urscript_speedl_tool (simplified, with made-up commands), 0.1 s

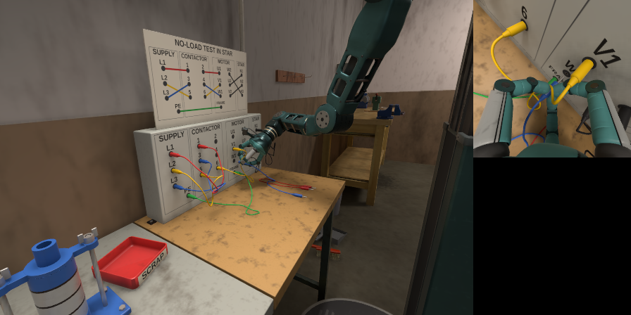R 10 275 892, -68 72 15, 22 1 97, 7, tips 0 -13 137, 7 4 134, -12 7 138. Base. Camera 381, -1 27 96, 100 4 0

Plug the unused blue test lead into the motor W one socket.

speedl(in_tool([0.007, 0.002, 0.003, 0.11, -0.09, 0.04]), a=5)
rq_move(255)
set_thumb([0.000, 0.000, 0.000])
set_index([0.000, 0.000, 0.000])
set_middle([0.000, 0.000, 0.000])
set_base([0.000, 0.000, 0.00])
